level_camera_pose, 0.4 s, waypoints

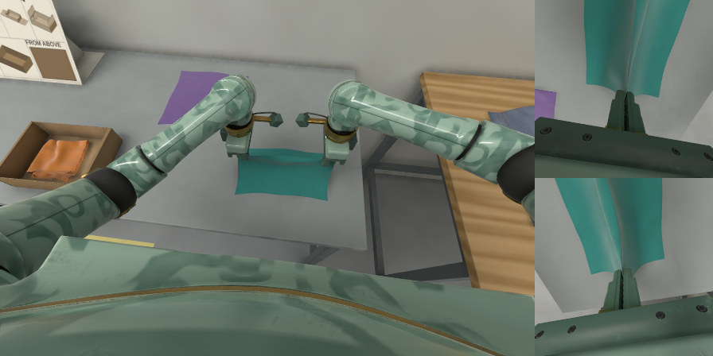R 160 535 325, 0 100 -1, 10 1 99, 2. L -63 534 344, 1 100 1, -12 1 -99, 2. Base. Head 7 63. Camera 1400, 0 89 45, 100 0 0
R540634331500600499510501599002 L484634336501600501488501401002 B500500500 E500500

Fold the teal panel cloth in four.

R541622340500600498510502599000 L485621345501600500489501401000
